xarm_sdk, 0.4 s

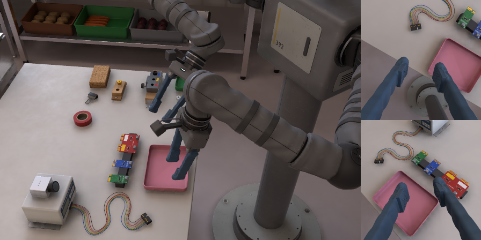R 539 -47 179, 71 14 -69, 22 -97 4, 41. L 606 157 190, 23 -13 -97, -25 -96 7, 41. Camera 932 726 973, -37 -62 -69, -86 51 0
right.set_servo_cartesian([538.8, -47.2, 179.2, 177.1, -46.3, 14.9])
right.set_gripper_position(281)
left.set_servo_cartesian([606.3, 156.9, 190.0, 176.1, -14.6, -13.8])
left.set_gripper_position(281)

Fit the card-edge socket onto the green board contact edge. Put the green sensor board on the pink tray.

right.set_servo_cartesian([587.7, -15.3, 144.3, 179.1, -44.1, -6.8])
left.set_servo_cartesian([654.2, 153.7, 139.7, 177.3, -6.7, -3.7])
